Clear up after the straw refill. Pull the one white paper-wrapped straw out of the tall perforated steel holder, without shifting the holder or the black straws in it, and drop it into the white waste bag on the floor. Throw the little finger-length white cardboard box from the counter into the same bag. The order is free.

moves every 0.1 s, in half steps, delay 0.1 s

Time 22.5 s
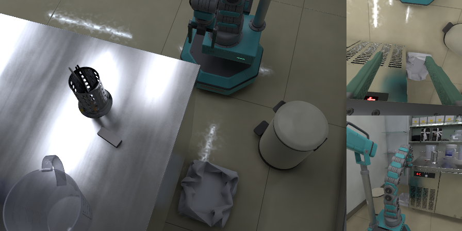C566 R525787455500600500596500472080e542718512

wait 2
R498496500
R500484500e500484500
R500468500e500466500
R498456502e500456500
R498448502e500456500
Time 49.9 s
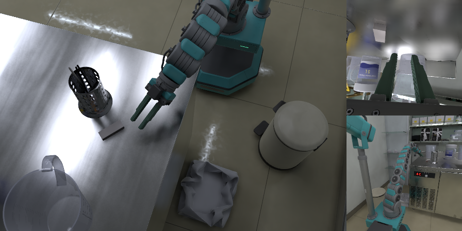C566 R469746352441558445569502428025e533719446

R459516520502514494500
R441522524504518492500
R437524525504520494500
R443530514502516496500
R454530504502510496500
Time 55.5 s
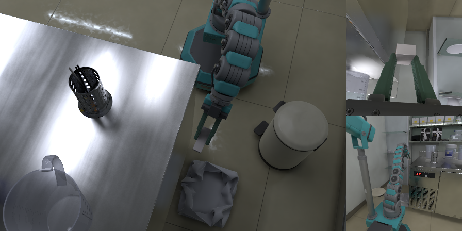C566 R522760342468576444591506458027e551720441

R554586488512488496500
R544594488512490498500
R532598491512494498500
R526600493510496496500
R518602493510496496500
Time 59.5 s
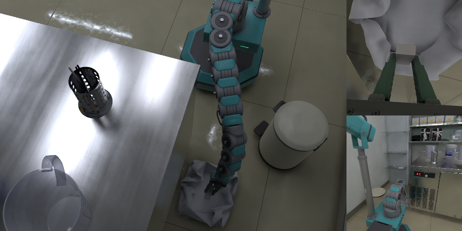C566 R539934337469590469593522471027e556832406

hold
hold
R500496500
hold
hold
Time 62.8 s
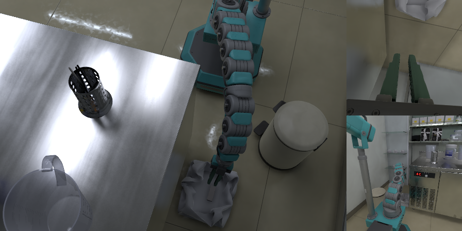C566 R535850330476589461596514474015e555767414

R490390498494502498500
R488390499492502498500
R486390501492502496500
R484390501490502496500
R484390499490502498500
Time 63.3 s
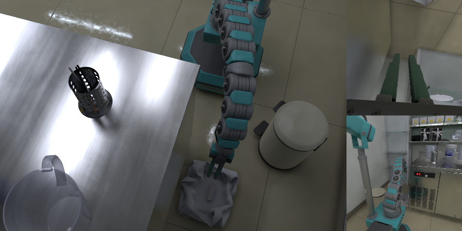C566 R532819330478587455596509472015e553749421

R486386501490502498500
R482388505488502499500
R480390507488504499500
R480392507488504499500
R476392509488504499500
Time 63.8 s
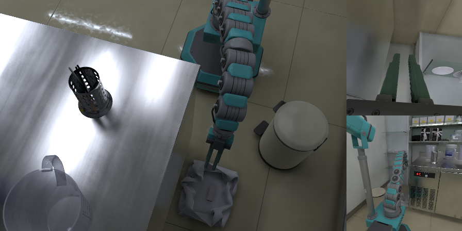C566 R527786330478581445595504469015e550733430

R471394515488504499500
R467394519486504499500
R465396523486506499500
R459400530488508499500
R451408536488508499500
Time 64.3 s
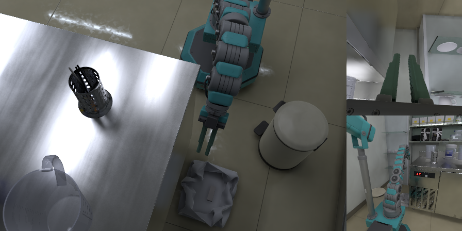C566 R518757336477574437593499463015e544722438

R446412542488506499500
R444416548488506499500
R438424553490508498500
R436430559490510498500
R431442563490510498500
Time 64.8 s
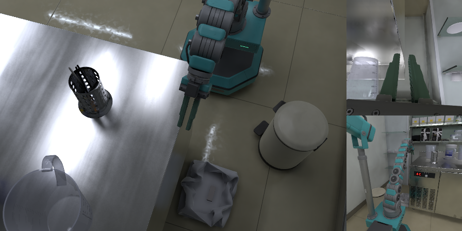C566 R502735349473568431590493457015e538711451

R427448567492510498500
R425452569492508498500
R423458569492510498500
R425458571492510500500
R423460571490510500500
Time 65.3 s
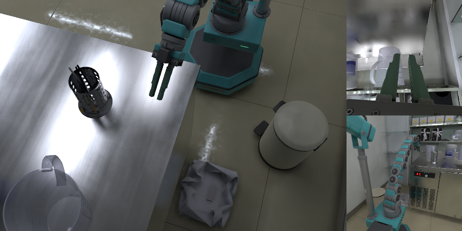C566 R481723368468562429586488450015e529703468

R419466571488512500500
R417470568486514501500
R415474568484516503500
R411480564482516507500
R406488562478518509500
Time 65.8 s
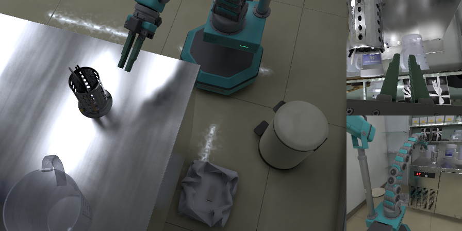C566 R457715386457551425579481442015e522699485

R406494560476520509500
R412496556478520509500
R420500547480518509500
R443502534484514509500
R465498525488510506500
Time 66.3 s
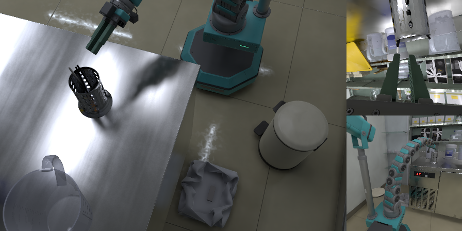C566 R435715398443534425571475434015e516701495

R483498513
hold
R502496502500502502500
hold
hold
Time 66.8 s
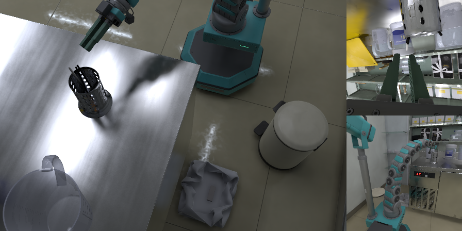C566 R432715401439530427569475432015e516702497

hold
hold
R491500486
R483504469502500502500
R478510461
R478514461502500502500
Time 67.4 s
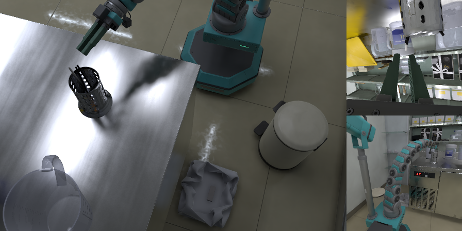C566 R429716396439530427569476432015e514703493

R477512467
R479508473
R481510477
R481510479
R483504483
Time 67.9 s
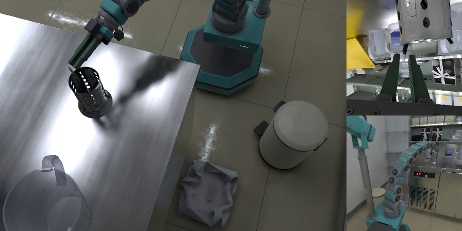C566 R423720387439531427570477432015e508708483

R489502486
R496502492
hold
R500498500500500502496
hold
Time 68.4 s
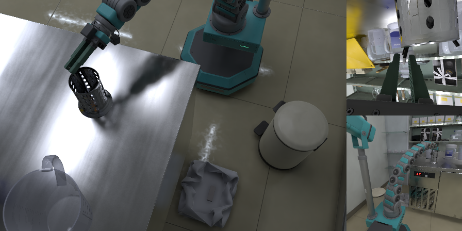C566 R421720384439530427570477432015e506711479

R502500502500500500496
hold
R502498502500500500497
hold
hold
hold
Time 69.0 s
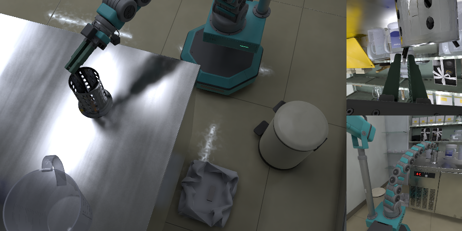C566 R421721384438530427570477432011e506711479

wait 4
R500498502500500500503
R500498502500500500503
R502498502500500500503
R502498502500500500503
R500496502500500500503
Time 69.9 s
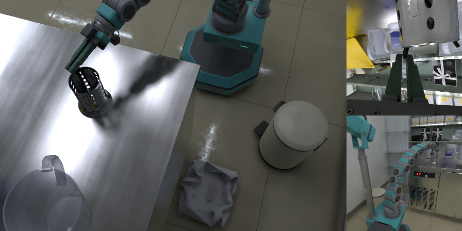C566 R421721384439530427570477432010e506711479

R500498500500500500497
R502498500
hold
hold
hold
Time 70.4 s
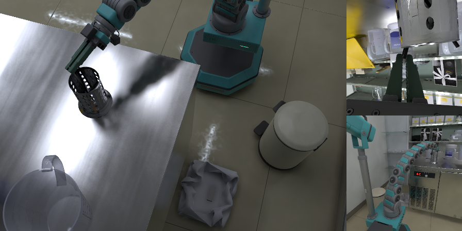C566 R421721384439530427570477432005e506711479

R498480504
R494462506
R492444510
R491434512498500502500
R491420516494502504500
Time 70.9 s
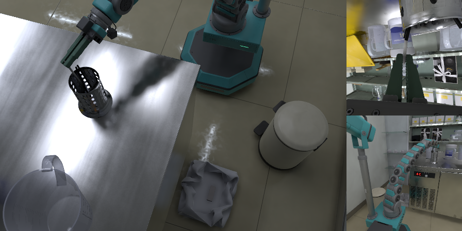C566 R419710386439530427570477432005e504711476

R491418518494502506500
R497420522492502508500
R503420528488504510500
R509424536485506515500
R516428541483506517500
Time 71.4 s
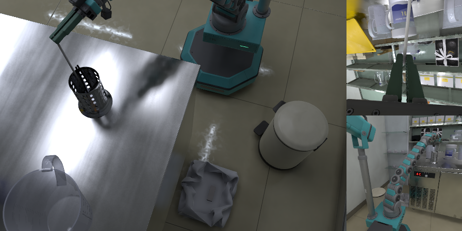C566 R418688392434518427569477432005e504709477

R524444543483504517500
R525462535485504515500
R521474527488504510500
R515482519492502508500
R506494510
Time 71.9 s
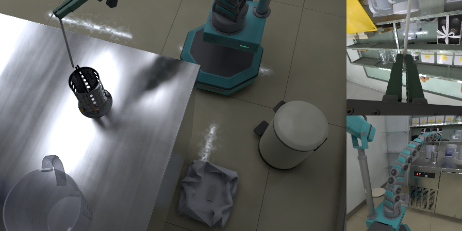C566 R424678401430501428570477432005e512701490

hold
hold
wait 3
R502496504
hold
hold
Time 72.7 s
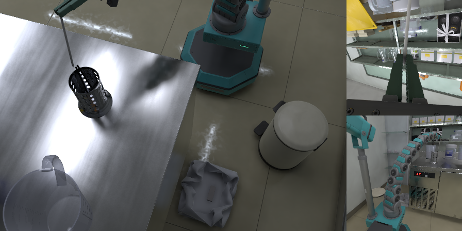C566 R424678401430500428570477432005e513701491

hold
R522496489500498502500
R545494474498494504500
R566492459496490504500
R580494449496486504500
R590498438498484506500
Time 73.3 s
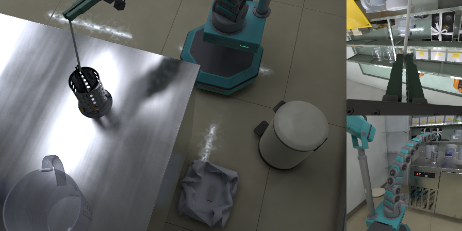C566 R433677396433497425573478436005e518700491

R593500436500482506500
R593504436500482504500
R591508436502480502500
R591512434506478502500
R589518434508478502500
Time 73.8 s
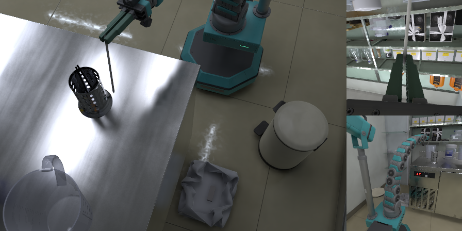C566 R458678378447495416584481448005e527699487

R587524432508478502500
R585530430510478502500
R583536432514476499500
R581542433518476499500
R577544433518476501500
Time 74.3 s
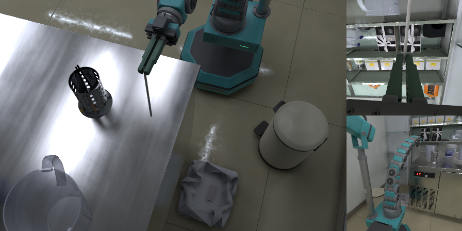C566 R485687357468505405594487468005e530702476

R575550433520476501500
R575554437522478501500
R572562439522478503500
R566564445522480505500
R562578447522482503500
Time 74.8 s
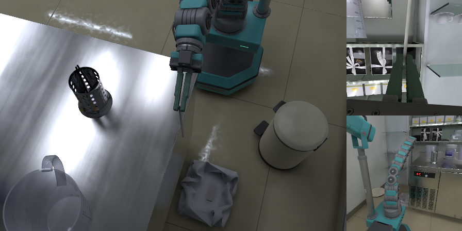C566 R504701340486522403599493484005e533708462

R556582456522484503500
R552590462522486505500
R549590468522488505500
R543594472520492503500
R537604476520494503500
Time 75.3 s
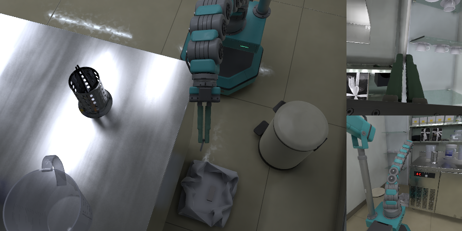C566 R520725328498542409600500498005e538717446

R531602483520494505500
R526602489520496505500
R524606493520498503500
R522606495520500503500
R520604497518500505500
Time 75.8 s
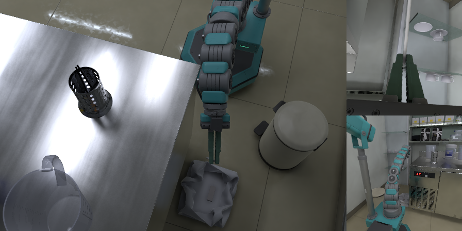C566 R529758322500561420600504502005e543725437

R516608499518500503500
R514610501518502503500
R516608499518502503500
R518608499518502503500
R514608501518502503500
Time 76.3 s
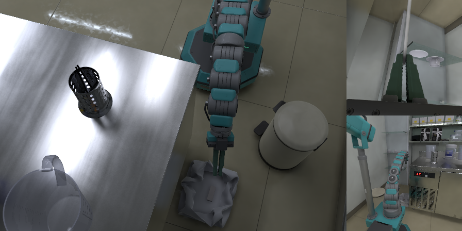C566 R534789321496573432600507502005e547735429

R516606501516502503500
R516606501516502503500
R512608501516502503500
R510606502514504503500
R510606502512504503500
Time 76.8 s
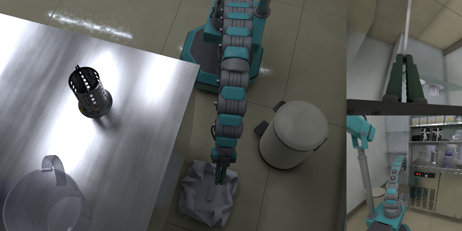C566 R538817321492582443599510502005e551746421

R508608502512504501500
R504606504510504502500
R502604504508504502500
R502608504508504500500
R502606504508504500500
